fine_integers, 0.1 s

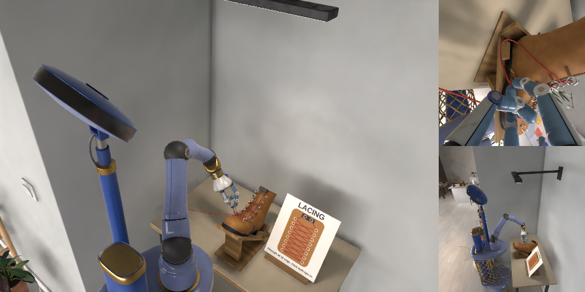R 491 64 988, -3 -62 -79, 0 -79 62, 14, tips 0 27 99, 9 5 147, -6 2 146. Base. Camera -517 -618 2174, 65 50 -57, 62 -79 2
49127,6405,98783,24787,-155,-321,1352,0,2735,9940,893,484,14733,-647,198,14562,0,0,0

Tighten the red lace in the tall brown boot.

49080,5946,101481,26781,-199,-235,1054,0,2683,9833,543,334,14580,-552,356,14553,-2,-1,1
